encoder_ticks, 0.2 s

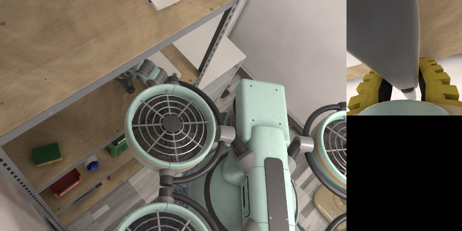R joints -77 16 17 21 18 -34 -154, 521 457 587, 36 44 -82, -68 73 9, 33. Torso joints 813. Camera -230 385 1739, 45 -14 -88, 6 -98 19
1169,2235,2241,2291,2250,1658,293,33,813

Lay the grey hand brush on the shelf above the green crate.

1163,2234,2256,2277,2248,1667,221,3,813
